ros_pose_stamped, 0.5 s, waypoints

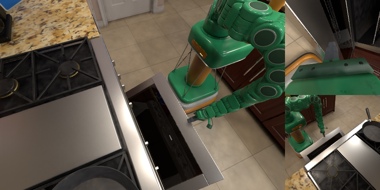R 319 362 449, 60 -15 -79, 76 -20 62, 0. Camera 751 529 1419, -18 -44 -88, -92 38 0
pose: {position: {x: 0.3191, y: 0.3617, z: 0.4490}, orientation: {x: 0.748, y: 0.578, z: 0.200, w: 0.258}}
gripper: {position: 0.0000}

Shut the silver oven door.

pose: {position: {x: 0.2445, y: 0.3684, z: 0.4103}, orientation: {x: 0.755, y: 0.578, z: 0.186, w: 0.249}}
